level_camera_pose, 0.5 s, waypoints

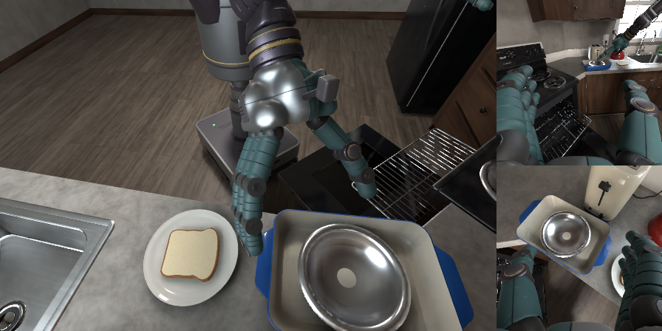R 83 358 191, 21 73 -66, -93 -7 -37, 202, tips 0 -119 232, 37 117 235, 0 117 235, -37 117 235. L 548 243 806, -26 7 -96, -96 4 27, 202, tips 0 120 232, 37 -117 234, 0 -117 234, -37 -117 234. Camera 1424, -5 78 62, 100 6 0
R521590298521573434407493463202t500500500i500500500m500500500r500500500 L637561451474507404404504527202t500500500i500500500m500500500r500500500

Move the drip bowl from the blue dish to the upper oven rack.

R542596291499561421401486490202 L637561452473507404404505527202
